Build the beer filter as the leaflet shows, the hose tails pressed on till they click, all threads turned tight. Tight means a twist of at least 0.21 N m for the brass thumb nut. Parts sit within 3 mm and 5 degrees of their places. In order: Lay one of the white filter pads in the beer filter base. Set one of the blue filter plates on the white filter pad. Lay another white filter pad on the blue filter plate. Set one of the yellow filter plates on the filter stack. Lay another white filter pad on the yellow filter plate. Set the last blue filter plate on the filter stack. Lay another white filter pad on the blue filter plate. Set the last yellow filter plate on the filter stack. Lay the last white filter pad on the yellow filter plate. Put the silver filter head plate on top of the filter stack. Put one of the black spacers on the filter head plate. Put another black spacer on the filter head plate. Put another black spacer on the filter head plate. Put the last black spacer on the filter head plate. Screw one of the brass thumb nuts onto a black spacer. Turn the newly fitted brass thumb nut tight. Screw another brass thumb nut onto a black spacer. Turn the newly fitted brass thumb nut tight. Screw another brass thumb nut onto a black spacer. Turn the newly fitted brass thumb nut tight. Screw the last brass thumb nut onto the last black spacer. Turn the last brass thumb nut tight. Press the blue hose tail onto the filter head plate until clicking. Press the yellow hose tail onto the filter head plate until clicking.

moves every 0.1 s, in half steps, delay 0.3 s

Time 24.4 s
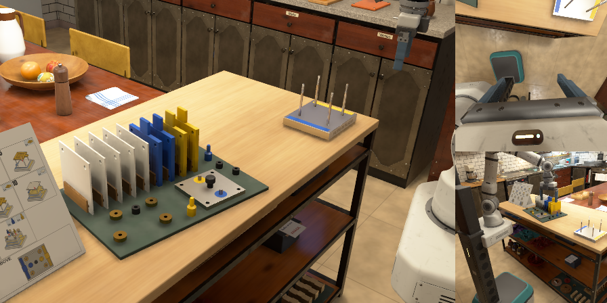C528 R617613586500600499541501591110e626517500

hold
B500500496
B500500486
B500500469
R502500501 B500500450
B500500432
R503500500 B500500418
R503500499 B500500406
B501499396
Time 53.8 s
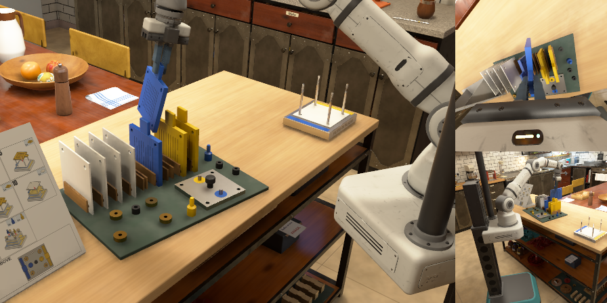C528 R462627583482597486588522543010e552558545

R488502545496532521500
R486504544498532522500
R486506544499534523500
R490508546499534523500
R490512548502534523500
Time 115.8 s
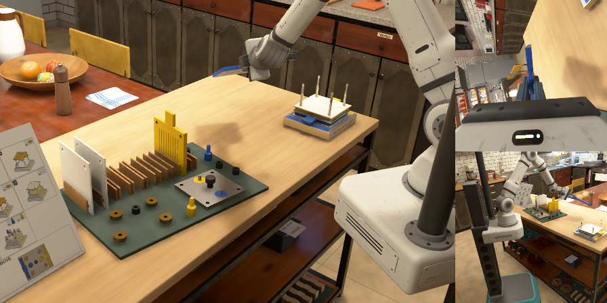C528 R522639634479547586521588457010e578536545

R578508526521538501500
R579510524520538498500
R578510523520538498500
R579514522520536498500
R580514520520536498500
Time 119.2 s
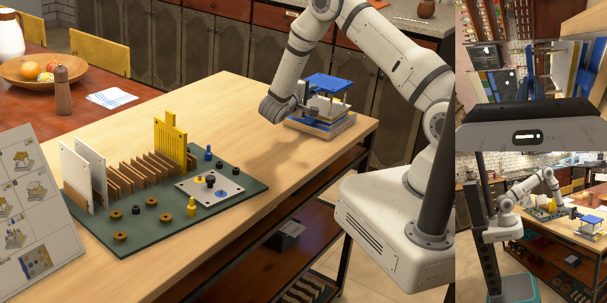C528 R577659648561503579501600495010e566571573

R502560501
R503558499503498499500
R501548498506500499500
R501538498507500500500
R501530498506500502500
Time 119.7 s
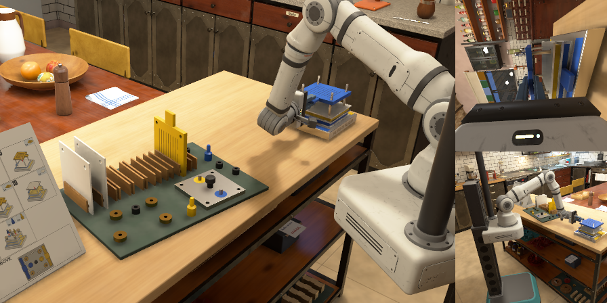C528 R577668649561503579502600496010e564579576

R501518498
R500506500
hold
hold
R500498500500500500510
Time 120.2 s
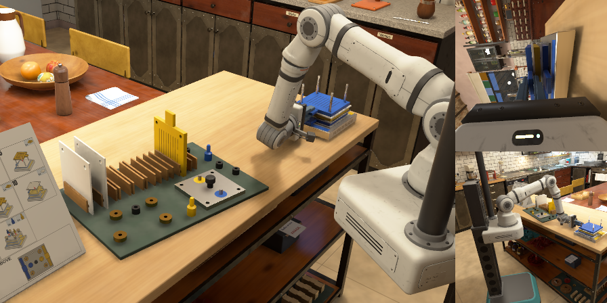C528 R577678648561500579501600499010e562589578

R500498500500500500505
hold
hold
R495500492
R486500481
R472498466500498500509
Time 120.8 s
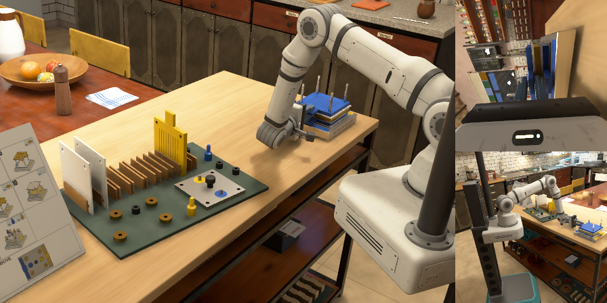C528 R577678648561500579501600499014e562589578

R458496450499498497500
R441486441494494491500
R424470440486488481500
R416456446481482474500
R414450450481480471500
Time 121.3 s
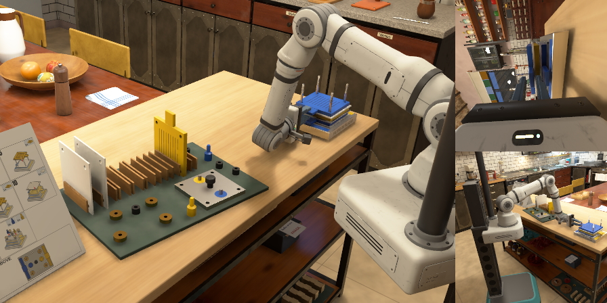C528 R572677642560500580502600499024e557588574

R414450452481480471500
R416450453482480469500
R419450453482478469500
R419450453483478470500
R420450451483476470500
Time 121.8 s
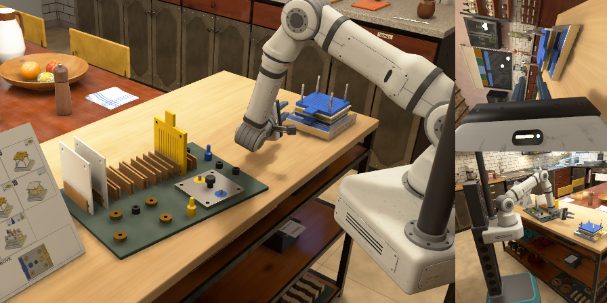C528 R551667629548501588524596486024e549578559

R421454449483476470500
R423456446485476471500
R421458442487474473500
R420462440488474471500
R422468436488474471500
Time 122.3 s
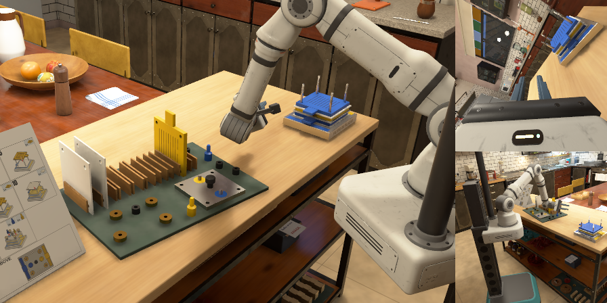C528 R531655617530504595551583480024e546566544

R422476433488474471500
R421484431488472471500
R420488428489472472500
R422492424489472472500
R424494423491472473500
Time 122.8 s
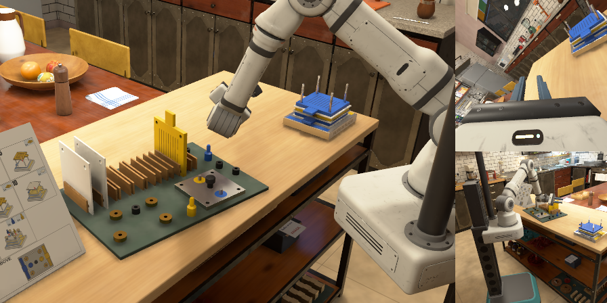C528 R513647603512510599572567484024e546557529

R427496420491470473500
R428500419491470473500
R429502417493470474500
R432502417493470474500
R432504417493468474500
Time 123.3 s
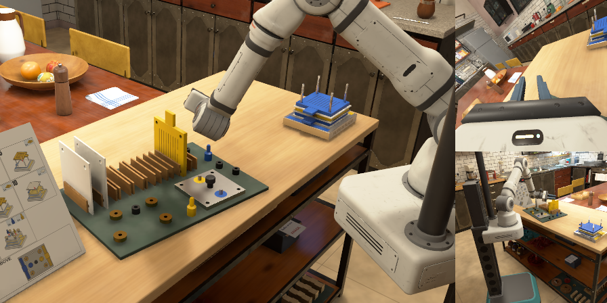C528 R491645582489519598590544501024e546553517

R436504414494466475500
R439506414493466477500
R442508413493466477500
R443510414493466477500
R446514413495464478500
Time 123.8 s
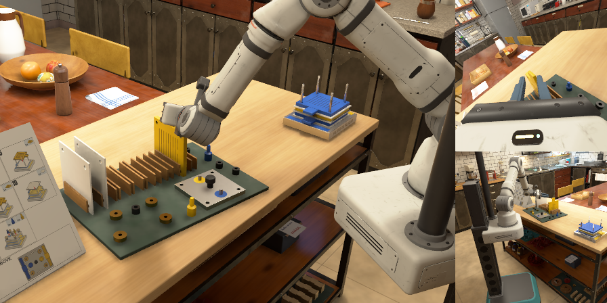C528 R474646561469530591594523524024e547552506

R448516415494464480500
R454518416494466480500
R457518418495466482500
R463516431495472485500
R475512451498480489500
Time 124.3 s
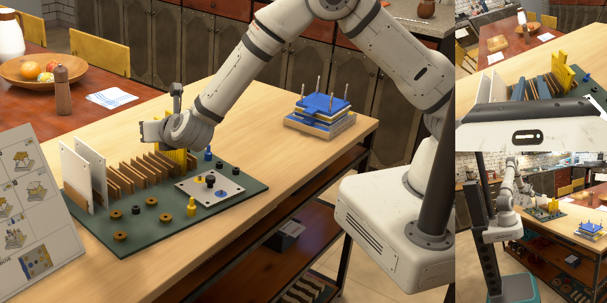C528 R461648541453540578587508548024e547551498

R487506473497488493500
hold
hold
hold
hold
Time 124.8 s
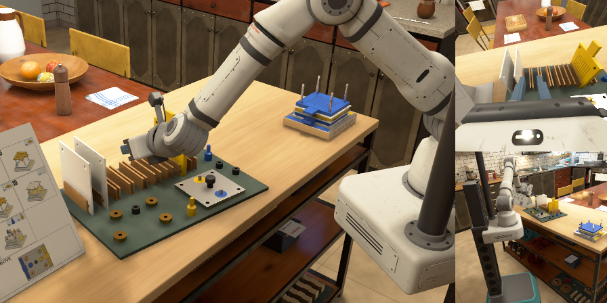C528 R452652524442551564574499567024e547552494

R492510497
R484524492
R467546484503500499500
R456560479
R452564486
R453556499
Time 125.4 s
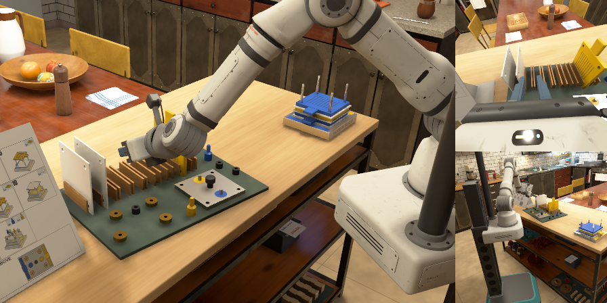C528 R450654523442551563573500568024e546554494

R460542517
R465534530
R472524529
R478518524
R488508511
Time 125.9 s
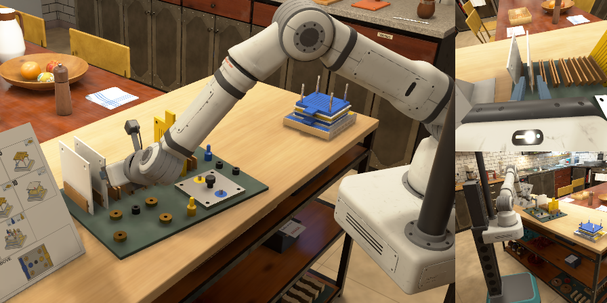C528 R440668521442550564574499568024e536569492

hold
R500498500
R500498500500500500476
hold
hold
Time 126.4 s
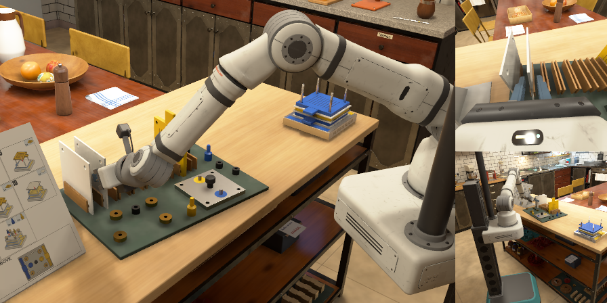C528 R435673526442550564574499568024e533575495

hold
hold
hold
hold
hold
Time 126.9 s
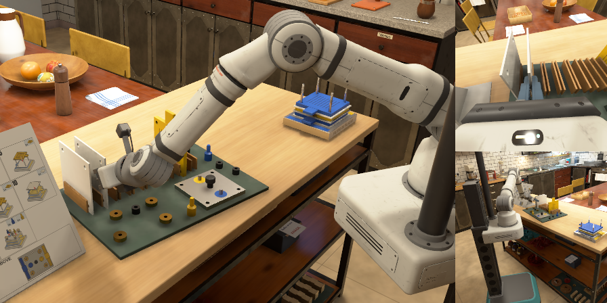C528 R435673526442551564574499568003e533575495

R500484500
R500466500
R500442500
R503430502
R509424513501502503500
R516428527502502508500
R528434553501504513500
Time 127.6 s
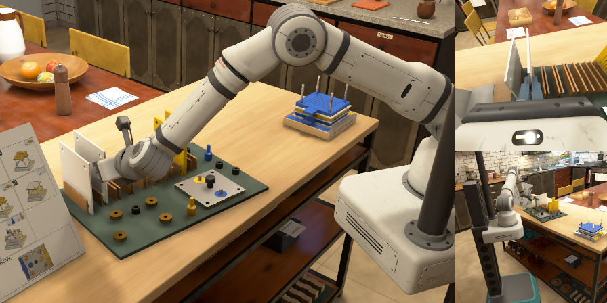C528 R435668526442550564573499568003e535570495

R539440580501506517500
R549448595500506522500
R551456599499506523500
R553462600499506523500
R553464603499506523500
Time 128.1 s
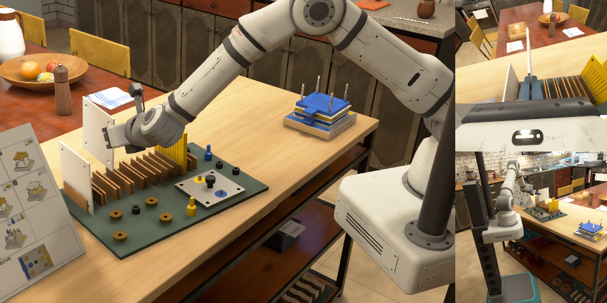C528 R440649536440545565575504566003e543557501

R553468603499504523500
R554470601498502525500
R558474599497500527500
R561476598496496526500
R563480595495494523500
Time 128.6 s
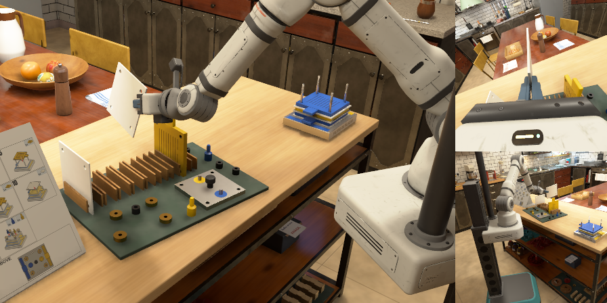C528 R453639561434533568575520563003e551547514

R568484591493494522500
R579492581490492520500
R586498574486488517500
R592504568486486515500
R593508562484486514500
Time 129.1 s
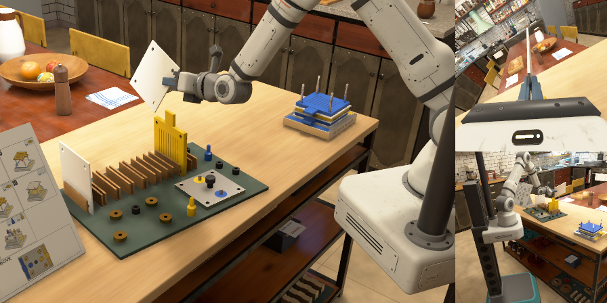C528 R468634585426521564567538564003e560542529

R596510559483486513500
R597510557481486511500
R598510558482486510500
R598510558482486510500
R598510558479486510500
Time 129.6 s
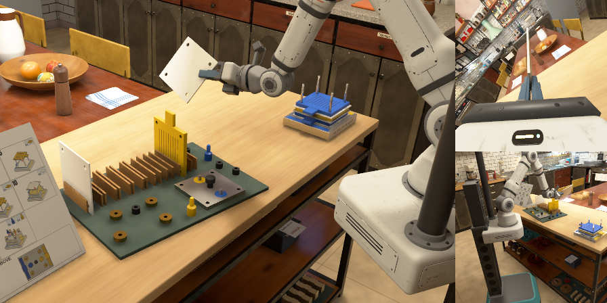C528 R489635601418519554555554564003e573539546

R599510556479486510500
R599512553479486510500
R599512553479486510500
R599512553479486510500
R600512555479488510500
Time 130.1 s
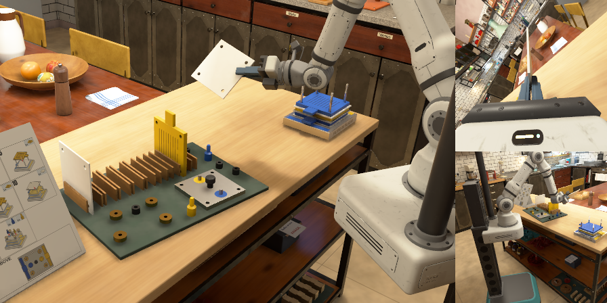C528 R514637616411519541541569559003e589540562

R602512553477490509500
R602512553476490508500
R602510553476490508500
R603512551476492508500
R603512551476494508500
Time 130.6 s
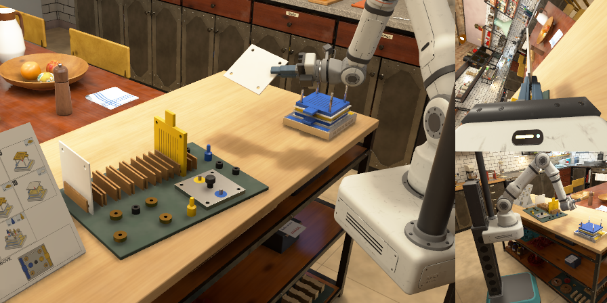C528 R541640630405516526527584547003e607546576

R603512551476496508500
R604514552476498508500
R604516552476498508500
R604518549474500507500
R600522547474502507500
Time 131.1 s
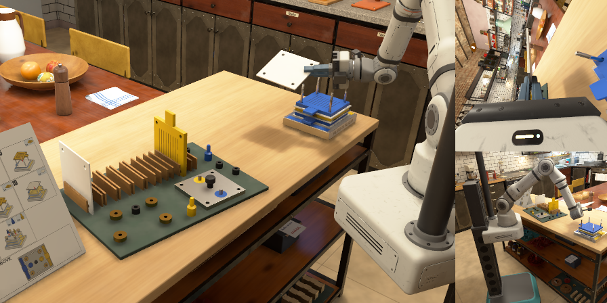C528 R567643643402513516518594529003e625555585

R592530542474502507500
R576536537478502505500
R549538524486502503500
R520532510
R503520502
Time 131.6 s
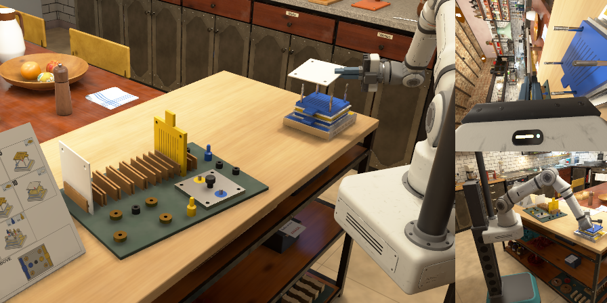C528 R593649655401510513511599507003e641568592

R500508500500500500500
hold
hold
hold
hold
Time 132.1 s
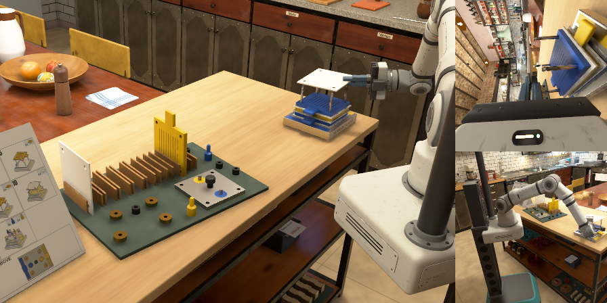C528 R599656659401510513510600501003e645576595

R497500501501500503500
R497504501
R497508501501500503500
R497510501
R498510499
R498510499
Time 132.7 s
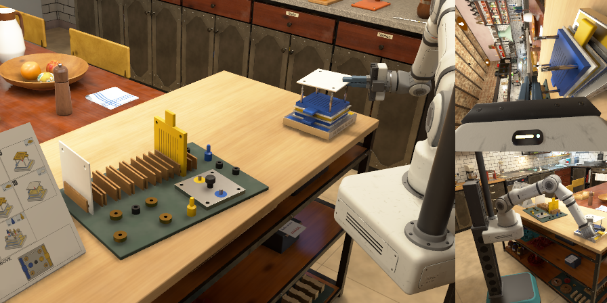C528 R599656659401508513509600501003e645576595

R500510500
R500508500
R500508500
R500506500
hold
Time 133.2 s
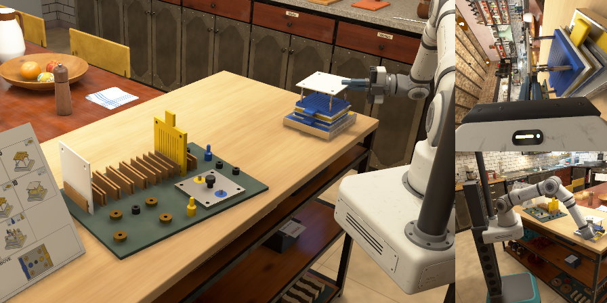C528 R599659659401508513508600501003e645579596

hold
hold
R498510499
R498524499
R498544499
R500554500
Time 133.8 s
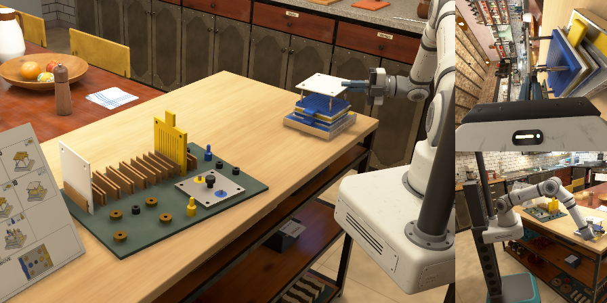C528 R599660659401508513508600501003e645580596

R500550500
R502536501
R500518500500500500500
hold
hold
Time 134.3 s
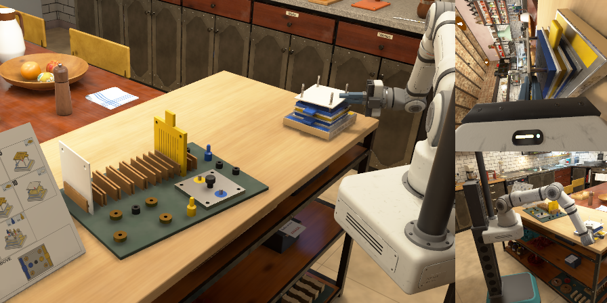C528 R599670659401508513508600501003e645588599

hold
hold
R500498500500500500510
R500498500500500500506
hold
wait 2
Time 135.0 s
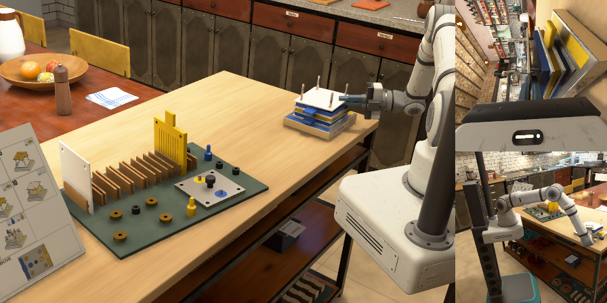C528 R599672659401508513508600501006e646590599

hold
R508500498
R521498497
R542496494
R562494492
